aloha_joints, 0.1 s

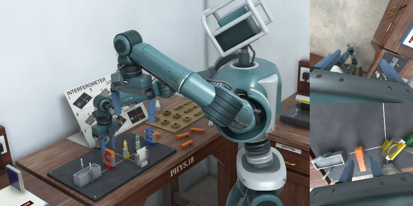R joints 73 13 -72 57 -112 92 76, 585 -98 959, 0 0 -100, -58 -81 0, 41. L joints 160 61 -127 94 -58 115 -89, 361 378 1329, 0 1 -100, 89 -46 0, 110. Torso joints 475. Base. Camera 137 1479 1824, 13 -91 -38, -99 -12 -7
[2.793, 1.062, -2.216, 1.633, -1.018, 2.007, -1.547, 1.00, 1.266, 0.225, -1.255, 0.989, -1.956, 1.603, 1.333, 0.37, 0.475, 0.000, 0.000, 0.000]

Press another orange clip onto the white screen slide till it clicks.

[2.794, 1.062, -2.216, 1.635, -1.017, 2.007, -1.546, 1.00, 1.288, 0.338, -1.225, 1.203, -1.918, 1.695, 1.430, 0.69, 0.475, 0.000, 0.000, 0.000]
